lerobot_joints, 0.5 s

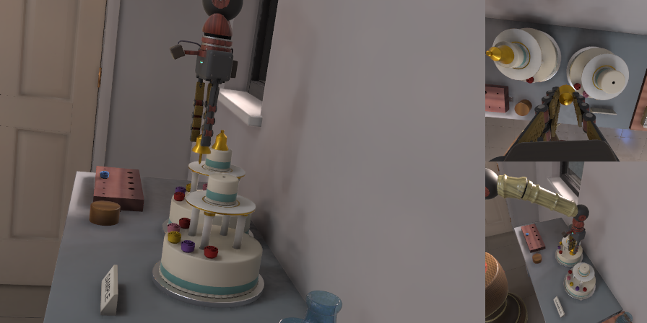R joints 38 21 12 82 0 64 -24, 531 -389 280, 0 1 -100, -24 -97 0, 26. Torso joints 250. Base. Camera -106 -1398 509, 58 78 -22, 81 -56 15
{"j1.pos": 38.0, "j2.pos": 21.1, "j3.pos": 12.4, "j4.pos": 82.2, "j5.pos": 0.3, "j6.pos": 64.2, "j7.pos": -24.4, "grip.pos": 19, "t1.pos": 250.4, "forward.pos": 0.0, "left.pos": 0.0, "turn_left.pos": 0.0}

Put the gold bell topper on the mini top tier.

{"j1.pos": 45.0, "j2.pos": 31.0, "j3.pos": 7.0, "j4.pos": 67.2, "j5.pos": -0.1, "j6.pos": 74.4, "j7.pos": -33.6, "grip.pos": 16, "t1.pos": 250.4, "forward.pos": 0.0, "left.pos": -0.1, "turn_left.pos": 0.0}
